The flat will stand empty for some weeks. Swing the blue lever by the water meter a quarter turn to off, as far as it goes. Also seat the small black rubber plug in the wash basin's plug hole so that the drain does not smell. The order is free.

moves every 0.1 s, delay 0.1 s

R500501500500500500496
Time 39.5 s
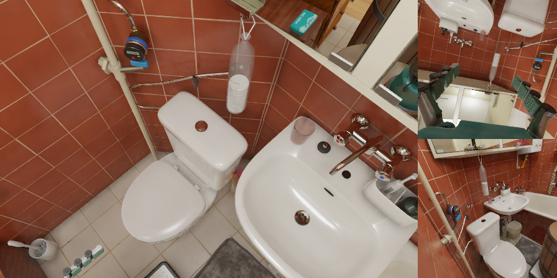C564 R453667259562531572424503565116

R499503507502500502500
R498507519504499505489
R496510531506499509500
R494514541509498512492
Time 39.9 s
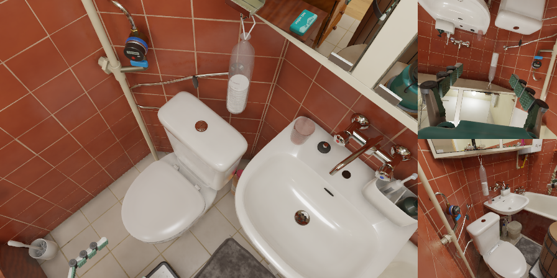C564 R452669264561531573424496565105

R494516547510497514500
R494516549511497515490
R493515550511497515500
R493516550511497515490
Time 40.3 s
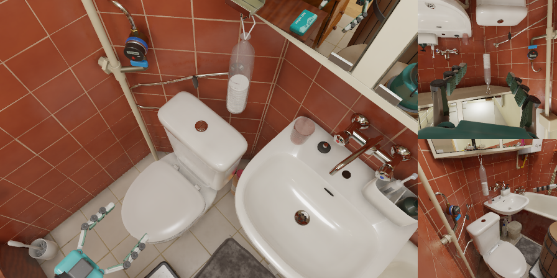C564 R449677288551531580427467560091

R494516549511497515500
R494516549511497515491
R493516550510497515500
R493516550510497515491
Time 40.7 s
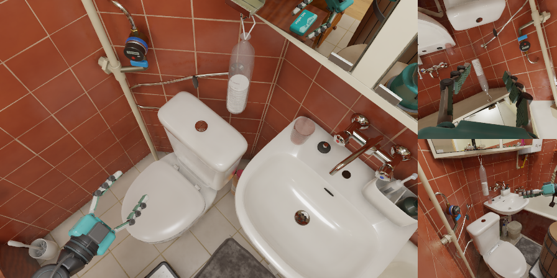C564 R447683308543528586434445551076

R494516550511497515500
R494516550511497515490
R494516549510497515500
R494516549510498515490
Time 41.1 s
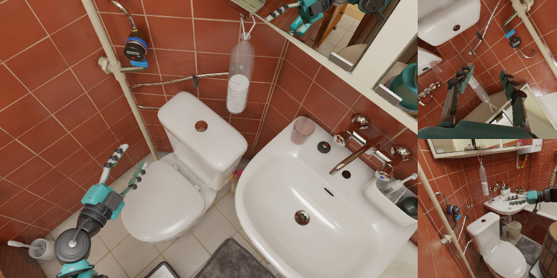C564 R445689330534522591447424538061

R495516550510498515500
R494516550510498515490
R495516549510498515500
R495516550510498514488
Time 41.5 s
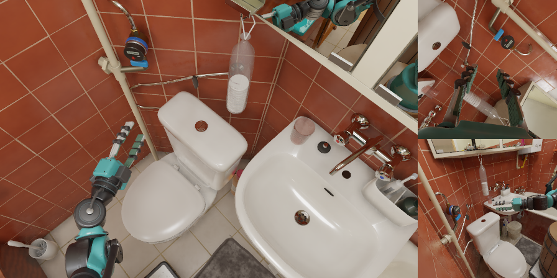C564 R442696352527514595465409523046

R495515550510498514500
R496514550509498514500
R497513549508498512500
R497512550507497511500
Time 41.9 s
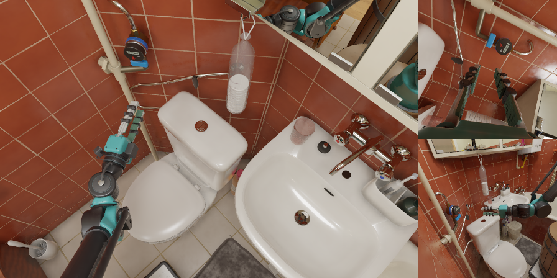C564 R440702375522505597485401508036

R499509548505497509500
R501506544503498507500
R501504537502498505500
R501502528
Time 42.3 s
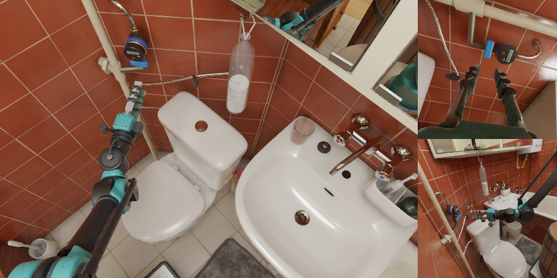C564 R440706396518500598498400501036

R502501517500499501500
R501500507
R500500501
R500500500
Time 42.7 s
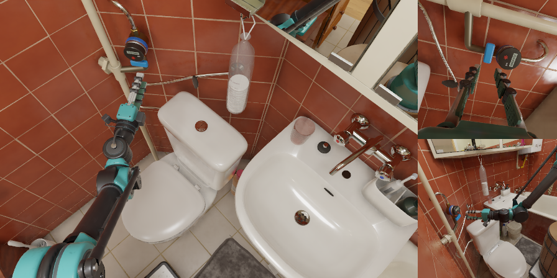C564 R440706403517500599500400501036

hold
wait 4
R500501498
hold
hold
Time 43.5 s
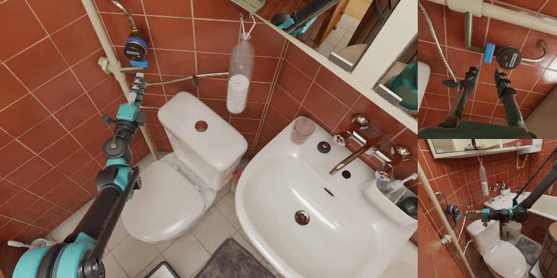C564 R440706403517500599500400501036

R500500501
R501501510501500500500
R502502518
R503503521
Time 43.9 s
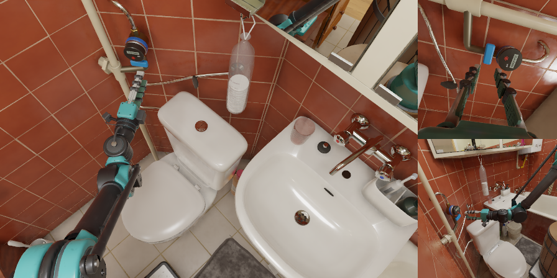C564 R440707406517500599500400500036

R503502521
R503501519500500501500
R503500517
R503500515
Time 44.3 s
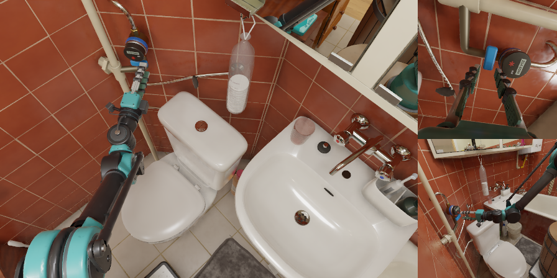C564 R441707415517500599501400500036

R503500513
R502500507
hold
hold
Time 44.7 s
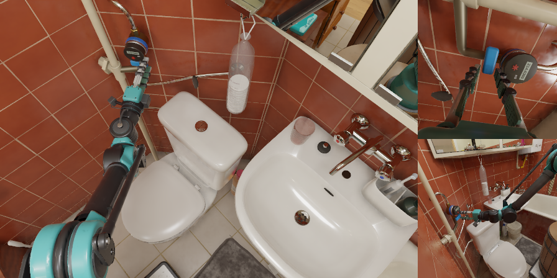C564 R442707420517500599501400500036

R500500499500500500464
hold
hold
hold
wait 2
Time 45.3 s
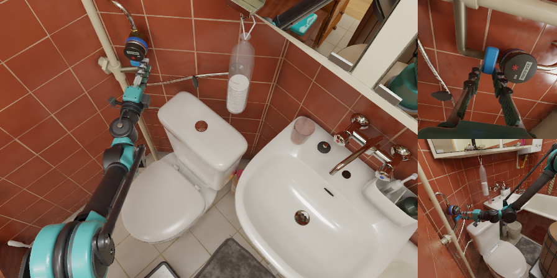C564 R442707420517500599501400500026

hold
hold
hold
hold
R500503499502500508500
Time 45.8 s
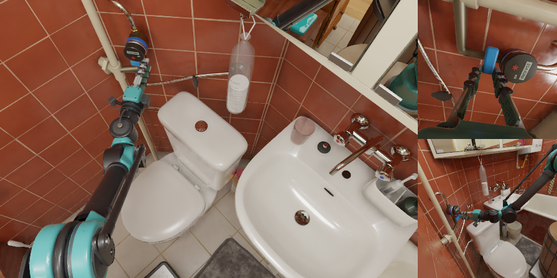C564 R442707420517500599501400500026

R500504499503500516500
R499505500504500519500
R499505500504500519500
R498505500504500519500
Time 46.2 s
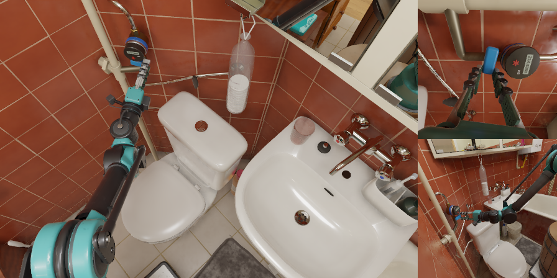C564 R442708420517500599523403496026

R498505500504500519500
R498504500504500519500
R498504500504500519500
R497504500504500519500
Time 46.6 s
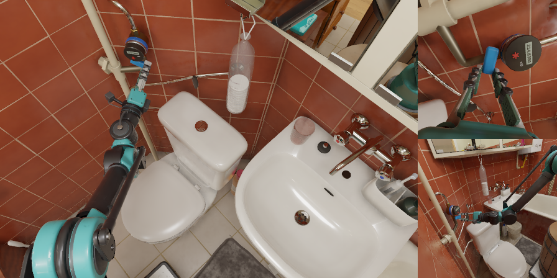C564 R441710420517500599553416491026

R497504500504500519500
R497503500504500519500
R497503500503500519500
R496503500503500520500
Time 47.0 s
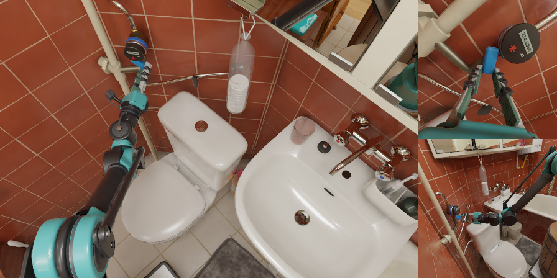C564 R440712420517500599572432487026

R496502500504500520500
R496502500503500519500
R496502500503499519500
R496501500504499519500
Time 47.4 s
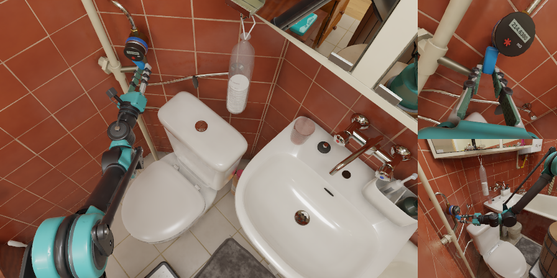C564 R439713420517500598589457484026

R496501500504499519500
R496501500503499519500
R496500500503499519500
R496500500504499519500
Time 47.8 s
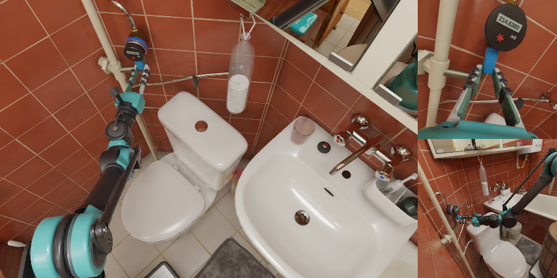C564 R437713421517500598597485483026

R496500500504499518500
R498499500502499511500
hold
hold
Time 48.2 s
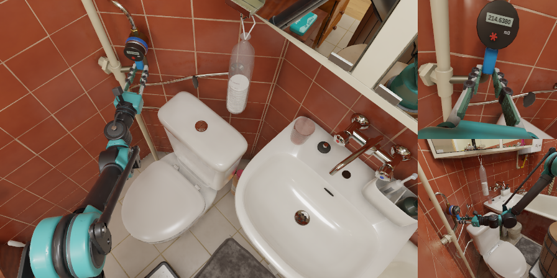C564 R436713421517500599599503483026

R499500500502500504518
hold
hold
hold
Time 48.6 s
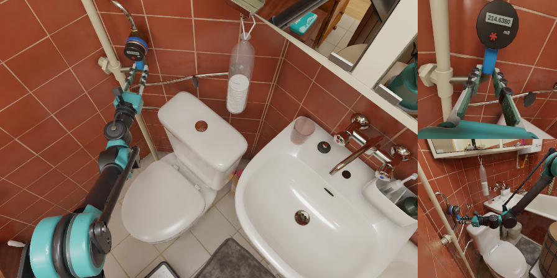C564 R436713421517500598598504483026

hold
hold
R500500499500500501500
hold
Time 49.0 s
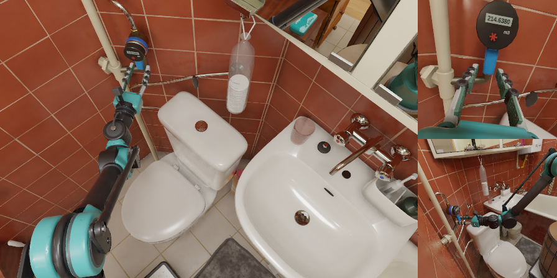C564 R435713421517499599598506483044

hold
hold
R499500486
R497501472
R501502463499502500500
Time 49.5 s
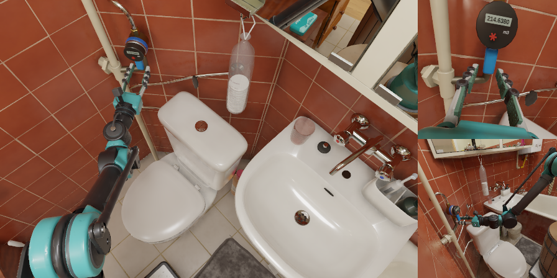C564 R435713419517500599598506483044

R509504460497505499500
R525507464493510498500
R540510470490514498500
R548512473488515498500
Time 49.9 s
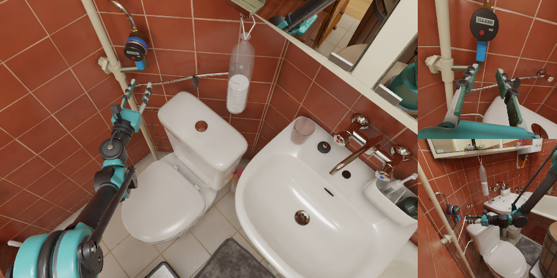C564 R440715402525504597597504475044

R550513474487514499500
R550513475486513500500
R550512474485513500500
R550512474485511501500
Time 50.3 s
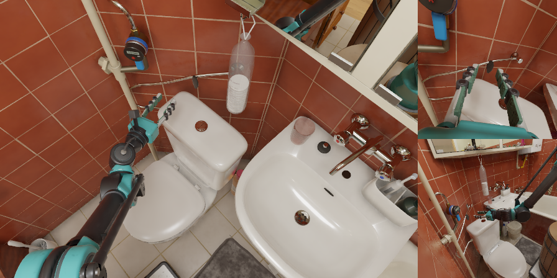C564 R462720391544521587590495456044

R549513474485509502500
R549513474485507503500
R549513474485505504500
R548512474486503505500
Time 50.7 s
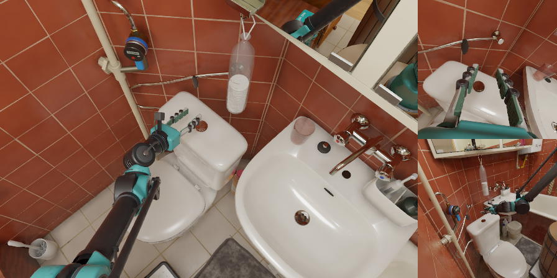C564 R483726380554541574583486447044

R547512474486501506500
R548512474487499507500
R548512475489498507500
R547512475491496507500
